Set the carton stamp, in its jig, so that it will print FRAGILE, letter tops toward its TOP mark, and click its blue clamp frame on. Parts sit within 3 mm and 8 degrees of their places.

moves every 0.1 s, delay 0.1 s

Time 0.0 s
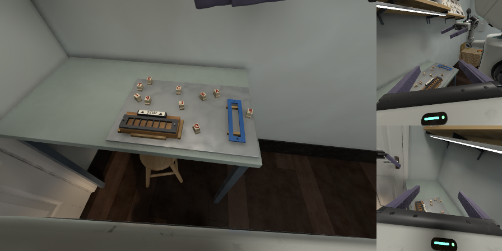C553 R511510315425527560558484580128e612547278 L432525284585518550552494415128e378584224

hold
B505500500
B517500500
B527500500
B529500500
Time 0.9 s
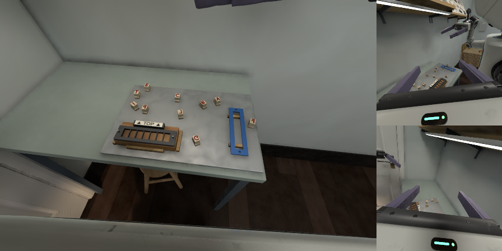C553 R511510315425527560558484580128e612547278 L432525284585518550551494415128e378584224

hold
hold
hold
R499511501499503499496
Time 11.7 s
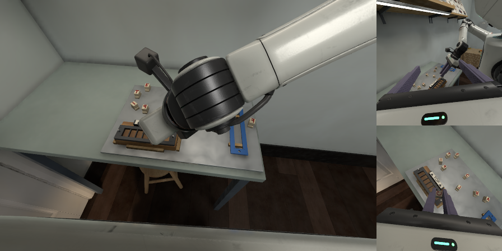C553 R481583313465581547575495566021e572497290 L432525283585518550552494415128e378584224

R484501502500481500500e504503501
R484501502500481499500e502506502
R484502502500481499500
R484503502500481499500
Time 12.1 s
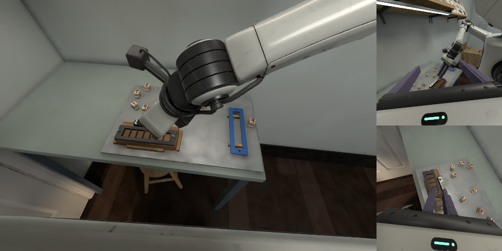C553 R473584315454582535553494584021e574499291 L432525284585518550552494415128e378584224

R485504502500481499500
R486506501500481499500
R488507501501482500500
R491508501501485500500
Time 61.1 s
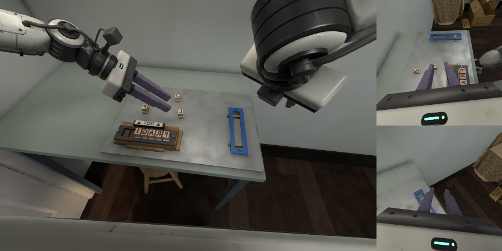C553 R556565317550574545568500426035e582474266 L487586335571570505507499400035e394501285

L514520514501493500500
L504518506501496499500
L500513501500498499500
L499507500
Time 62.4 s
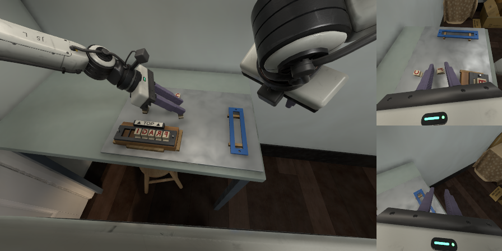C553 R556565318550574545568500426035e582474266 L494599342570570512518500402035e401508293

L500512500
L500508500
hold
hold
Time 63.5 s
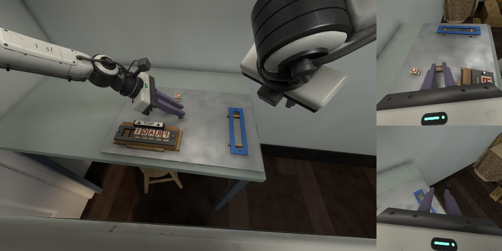C553 R556565318550574545568500426035e582474266 L494604342570570512518500402021e401512295

hold
hold
L500495500
L500485500
L498472499501502500500
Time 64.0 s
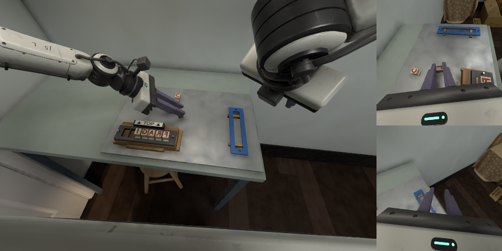C553 R556565317550574545568500426035e582474266 L494602342570570512518500402021e401511294

L496461496501504499500
L488460490501506498500
L475467482502508497500
L465479475502509496500
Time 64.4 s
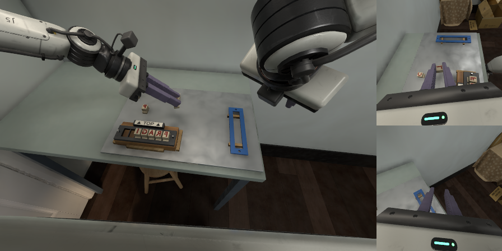C553 R556565318550574545568500426035e581474266 L490587339572568509511502401021e397503288

L460491472501509497500
L459498470501509497500
L458501470501509497500e469514467
L460505471501509497500
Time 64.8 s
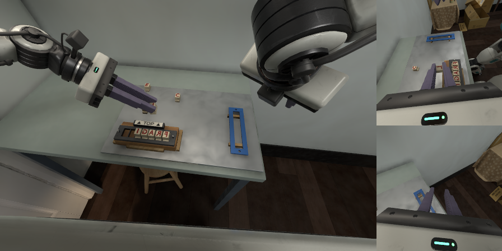C553 R556565318549574545568500426035e582474266 L473582327577564502499504400021e380507274

L464509474501508497500
L473513480500507498500
L484515488500505499500
L492514495
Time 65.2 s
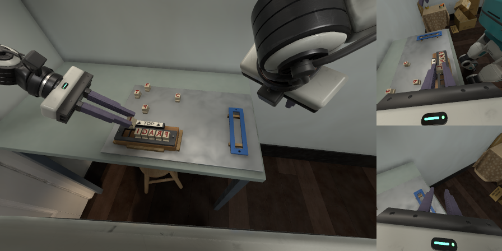C553 R556565318549574545568500426035e582474266 L459586317579561494488506401021e370515262

L497509498500501500500
L499504500
hold
L500501500
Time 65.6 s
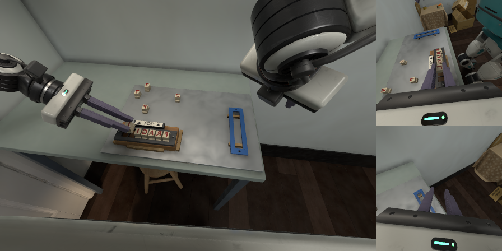C553 R556565318550574545568500426035e582474266 L458590316579561493487506401021e370517262

hold
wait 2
L499506500
L498511499
L499511500
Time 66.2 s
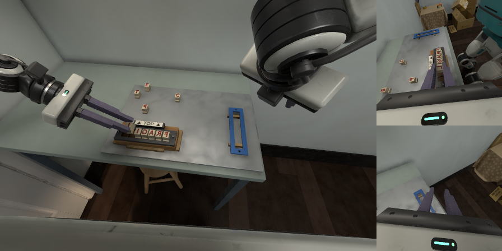C553 R556565318550574545568500426035e582474266 L457591316579561493487506401021e370517262

L499509500
L500506499
L499504498
L498502499500500501500
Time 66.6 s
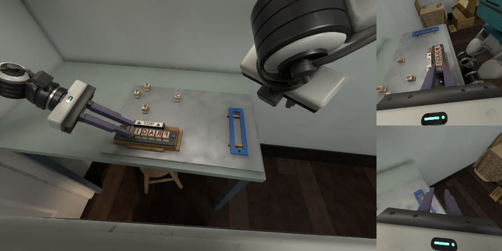C553 R556565318550574545568500426035e582474266 L457595316579561493487506401021e370518263

L498502499499500502500
L499503499498500505500
L500504500497500508500
L500505500496501509500
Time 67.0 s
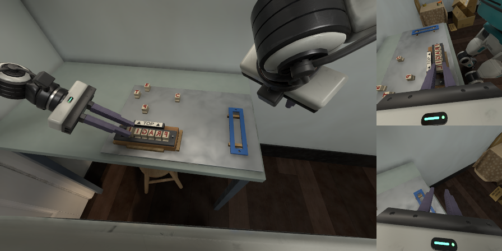C553 R556565318550574545568500426035e581474266 L457596316578563493487505401021e370517264

L500505500497501507500
L500504500498500504500
hold
L500501500500500501500
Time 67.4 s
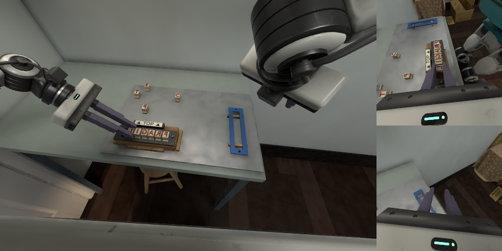C553 R556565318550574545568500426035e581474266 L457597316571570490487500401021e374513268

hold
L500501500500500500510
L500500500500500500507
hold
hold
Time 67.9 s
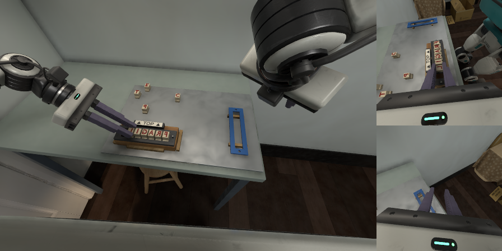C553 R556565318550574545568500426035e582474266 L457597316571570490487500401021e374512268

hold
L500500500
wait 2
L500500500
B500500498
B500500495
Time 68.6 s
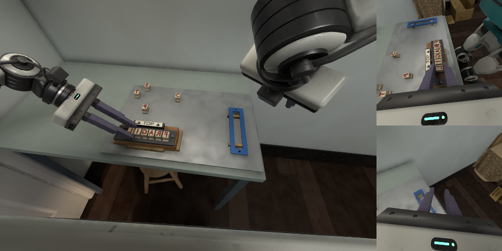C553 R556565318550574545568500426035e582474266 L457597316571570490487500401028e374512268

B500500492
B500500490
B499500489
B499500487
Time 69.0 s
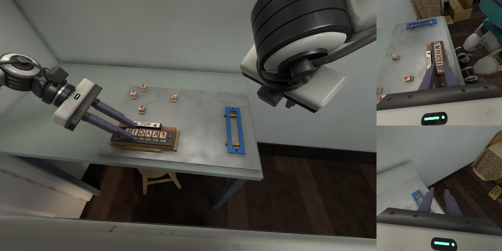C553 R556565318550574545568500426035e581474266 L457597316571570490487500401028e374512267

B500500485
B500500484
B500500484
B500500483
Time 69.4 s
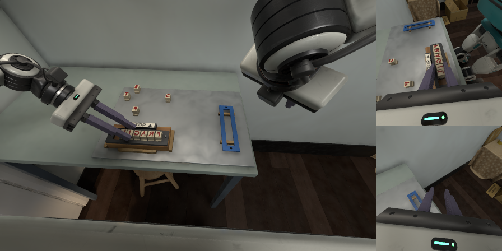C553 R556565318550574545568500426035e581474267 L457597314570570488486498401028e374512267

B500500483
B500500484
B500500485
B500500486
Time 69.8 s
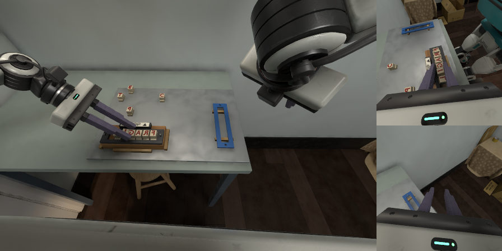C553 R556565318550574545568500426035e581474267 L457597315570570489486498401028e374512267

B500500488
B500500490
B500500492
B499500494
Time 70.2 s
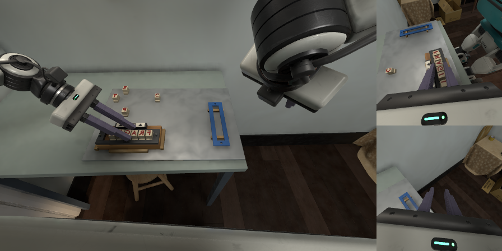C553 R556565318550574545568500426035e582474267 L457597314570570488486498401029e374512268

hold
hold
B501500499
B501500496
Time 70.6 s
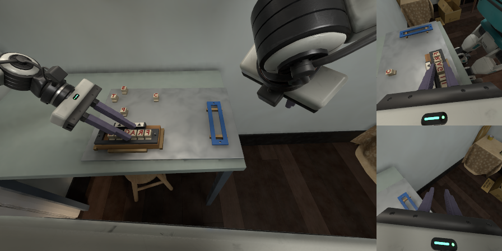C553 R556565318550574545568500426035e582474266 L457597315570570488486498401029e374512268

B500500494
B499500492
B500500490
B500500489
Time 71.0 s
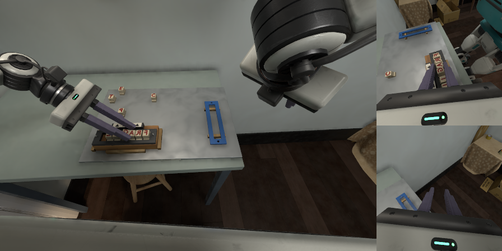C553 R556565318550574546568500426035e582474267 L457597314570570488486498401028e374512268

B500500488
B500500486
B500500485
B499500484
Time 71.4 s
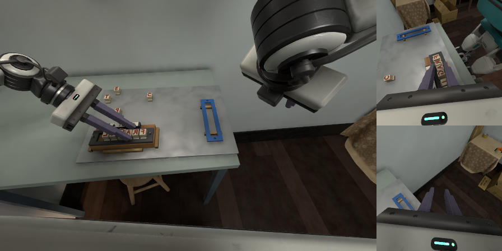C553 R556565318550574545568500426035e581474267 L457597314570570488485498401029e374512268

B499500484
B500500483
B500500483
B500500483
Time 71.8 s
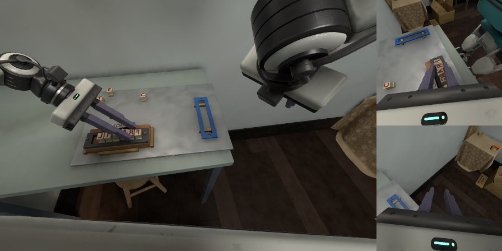C553 R556565318550574545568500426035e581474267 L457597314570570488485498401029e374512267

B500500484
B500500484
B499500484
B499500485
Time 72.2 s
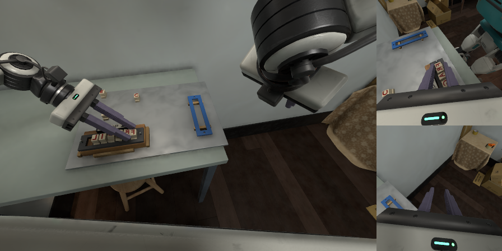C553 R556565318550574545568500426035e581474267 L457597314570570488485497401029e374512267

B500500487
B500500489
B500500490
B500500492
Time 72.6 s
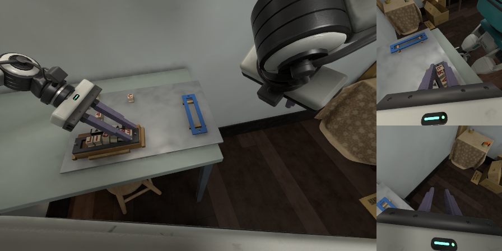C553 R556565318550574545568500426035e582474267 L457597314570570488485498401029e374512268

B500500493
B500500495
hold
B500500496
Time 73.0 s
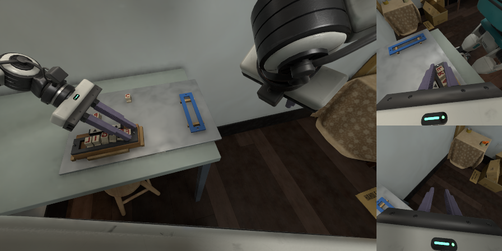C553 R556565318550574545568500426035e582474266 L457597315570570488486498401029e374512268

B500499485
B499499470
R502501501 B499500461
B499500466
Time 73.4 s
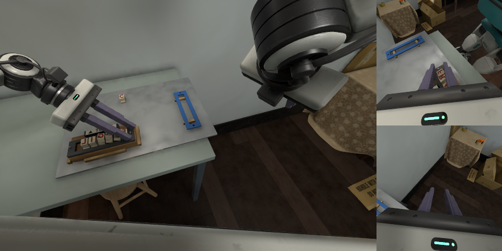C553 R556565318550574545568500426035e581474267 L457597315571570489486499401028e373512266

B500500482
R499500500
hold
hold
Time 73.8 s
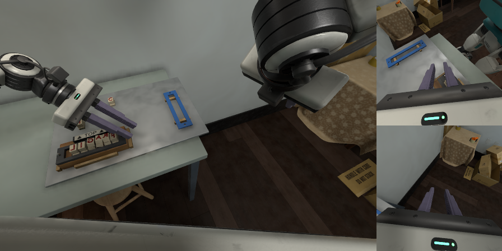C553 R556565318549574545568500426035e582474266 L457597316571570490487500401028e374512268

R500500500
hold
hold
L500489500500500500522
L498477500500499500540
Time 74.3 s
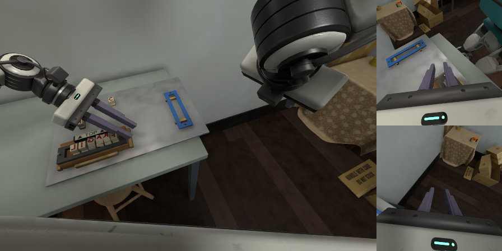C553 R556565318550574545568500426035e582474266 L457597316571570490487500401028e374512268

L491473498500493500540
L483475495500488500540
L480484494500488500539
L480494495500490500500
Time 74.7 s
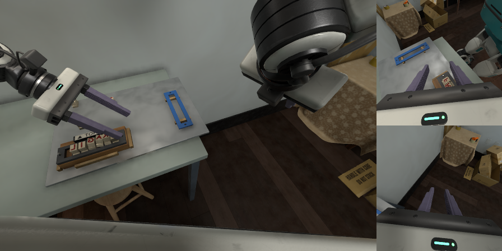C553 R556565318550574545568500426035e582474266 L453587315571570498497500400076e369510257

L481499495499490501500
L482500494499491501500
L482501495500492500500e496501476
L481501495500491500500e502483478
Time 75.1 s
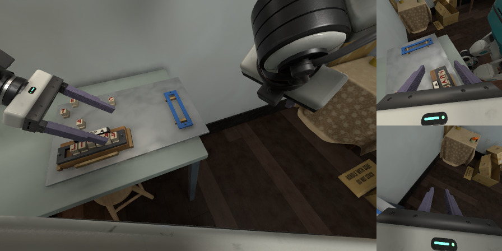C553 R556565318549574545568500426035e582474266 L445585313570570509512500401096e364517243

L479501494500490501500e505476477
L478505494500490501500e505481478
L476511494499488500500e505485479
L481516495499490500500
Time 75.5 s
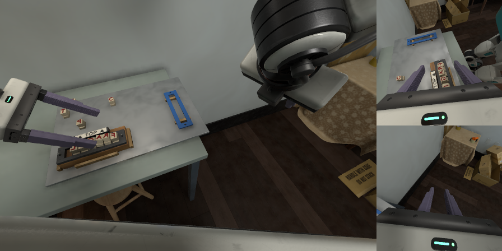C553 R556565318550574545568500426035e582474266 L436586311568570519527501404096e365510233

L491518497500495501500
L498515499
L500509500
L499504500
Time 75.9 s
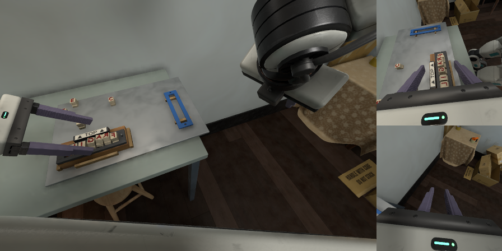C553 R556565318550574545568500426035e582474266 L431592309566571526536500407096e365508230

L500502500500500500500
L500501500
hold
hold
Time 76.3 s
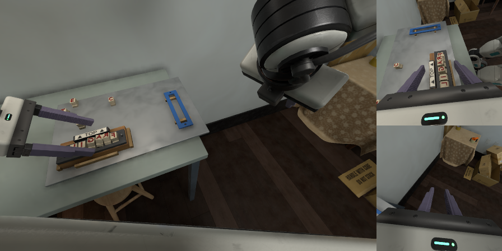C553 R556565318550574545568500426035e582474266 L431594309566571526536500407096e365509230

hold
L500507500
L500514501
L500517501
L500516500
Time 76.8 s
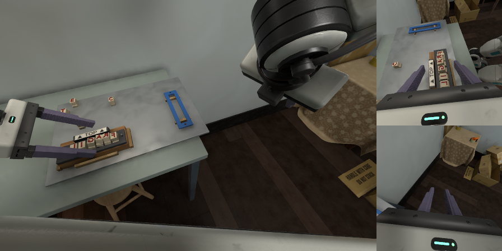C553 R556565318550574545568500426035e582474266 L431597309566571526536500407096e364511231

L500512500
L500508500
L500505500
hold
